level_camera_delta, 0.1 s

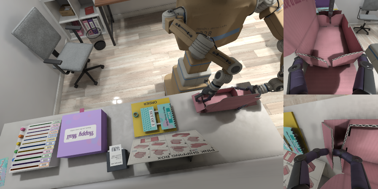R 288 903 370, -36 90 -24, 93 38 3, 2, tips 0 -13 131, 0 6 132. L 532 936 401, -88 47 -12, -13 1 99, 126, tips 0 76 145, 0 -79 144. Base. Camera 1767, -11 89 44, 99 12 0

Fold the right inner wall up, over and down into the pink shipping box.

R505501501500500498498t500512493i500485488 L499503501500500500499t500492503i500514505 B500500500
